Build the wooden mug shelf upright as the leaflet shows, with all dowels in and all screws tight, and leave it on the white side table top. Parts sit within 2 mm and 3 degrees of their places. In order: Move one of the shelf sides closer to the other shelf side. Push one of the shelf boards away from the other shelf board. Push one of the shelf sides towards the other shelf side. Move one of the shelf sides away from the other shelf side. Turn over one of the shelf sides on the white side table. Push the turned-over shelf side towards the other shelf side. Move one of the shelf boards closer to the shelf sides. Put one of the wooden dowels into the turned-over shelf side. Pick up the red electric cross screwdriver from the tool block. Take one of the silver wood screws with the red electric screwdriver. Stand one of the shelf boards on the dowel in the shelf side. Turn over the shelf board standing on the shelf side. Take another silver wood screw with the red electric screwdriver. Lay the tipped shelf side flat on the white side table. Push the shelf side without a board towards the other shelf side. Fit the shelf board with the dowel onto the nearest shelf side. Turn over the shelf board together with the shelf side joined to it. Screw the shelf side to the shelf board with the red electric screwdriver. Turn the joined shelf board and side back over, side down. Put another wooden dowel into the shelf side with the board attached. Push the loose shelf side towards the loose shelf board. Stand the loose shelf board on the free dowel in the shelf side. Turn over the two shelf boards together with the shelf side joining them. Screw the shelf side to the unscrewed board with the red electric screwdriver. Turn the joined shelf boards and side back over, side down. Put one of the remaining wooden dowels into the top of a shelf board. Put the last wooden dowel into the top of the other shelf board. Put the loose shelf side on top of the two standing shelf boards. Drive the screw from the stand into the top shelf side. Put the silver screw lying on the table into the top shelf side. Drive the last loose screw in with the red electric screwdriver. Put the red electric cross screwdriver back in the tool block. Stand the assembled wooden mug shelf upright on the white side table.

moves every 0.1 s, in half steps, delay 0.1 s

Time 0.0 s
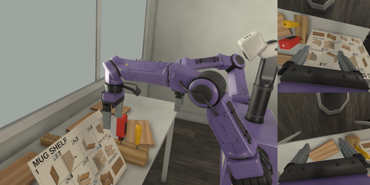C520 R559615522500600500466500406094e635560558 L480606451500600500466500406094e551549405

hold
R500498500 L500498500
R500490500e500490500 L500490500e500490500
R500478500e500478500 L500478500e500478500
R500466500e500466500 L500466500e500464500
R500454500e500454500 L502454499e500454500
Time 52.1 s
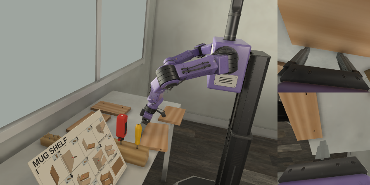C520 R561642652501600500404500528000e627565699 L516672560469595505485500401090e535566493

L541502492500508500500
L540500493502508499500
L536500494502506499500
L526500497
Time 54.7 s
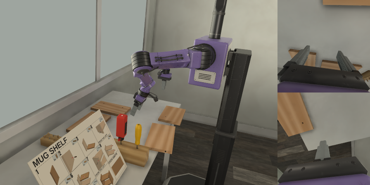C520 R558642672501600500410501544000e632564706 L503655588472595511461500408090e504556513

L507494492 B509500500
R502498492501500502500 L504496491 B512500522
B523501540
R488504499 L491504500502498499500 B533501554
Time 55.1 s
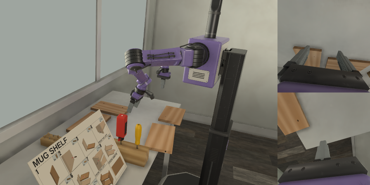C520 R555641675500600500411500546000e628564709 L499654592472595512460499409090e497556518

L487508501 B540502563
B542502567
B540502565
L506496494500500500500 B534502556
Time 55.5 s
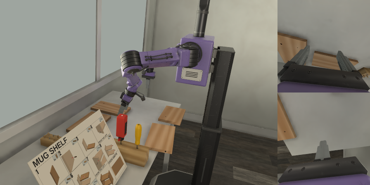C520 R522642670500600500405500530000e590565715 L481655579470595507477500403090e494556504

L506496499 B526501542
B515501523
hold
R507498505 L505498505
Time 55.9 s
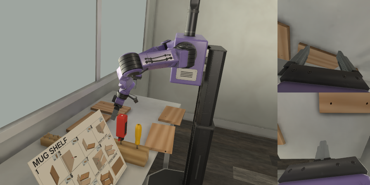C520 R501642662501600500402501517000e562565716 L472655566470595503489500401090e494556494

R509498503
hold
R498502498
hold
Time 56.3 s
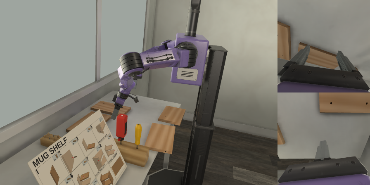C520 R502641662500600500402500517000e562564716 L473654567470595503489500401090e494556495

hold
hold
R475500494505486503540 L486510468
R443502487509472505540 L469522436
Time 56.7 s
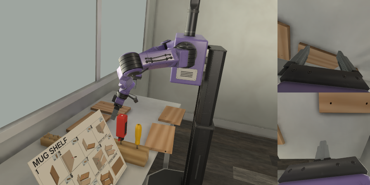C520 R502642662500600500402500518000e562565716 L472655567470595503489500401090e494556495

R418504482514460508540 L454534410
R409504477515454507540 L450536401
R409504477516454509540 L450538397e537506445
R411504479514454510500 L455534402e536510451
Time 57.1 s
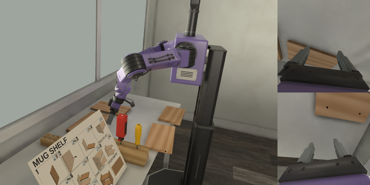C520 R491642660497600506400497499079e553566713 L466659555470595503489500401090e498556488

R411504481514454510500 L468524430
R409506479514452510500e438508458 L481512461
R409506479516454509500e440508456
R407506479516454509500
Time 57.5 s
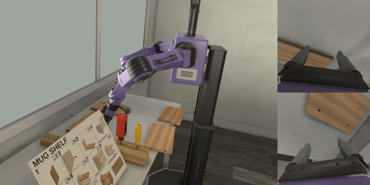C520 R477643657490599512404493473090e541567706 L461663543470595503489500401090e502557481

R409504479514454510500 L500500500
R409504477514454510500
R409504477514454510500
R407504477514454510500
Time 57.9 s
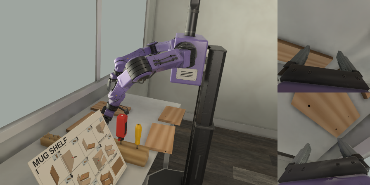C520 R462644653482597516414492449090e532568699 L460663542470595503489500401090e502557481

R407504477514452510500
R409504477514452510500e461508448
R409506477514454510500e465508447
R408508475514454510500e466514443
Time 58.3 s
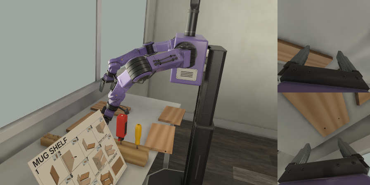C520 R447645650473595518431494428090e525568690 L460663542470595503489500401090e502557481

R408512475514454510500
R412522474514454510500
R426550480512462508500
R445574485509470507500
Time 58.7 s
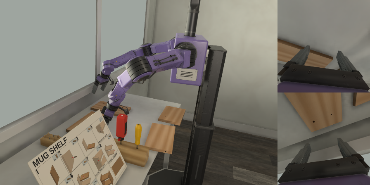C520 R432647646464592517452497412090e519570680 L460663542470595503489500401090e502557481

R468568491
R485542496
hold
hold
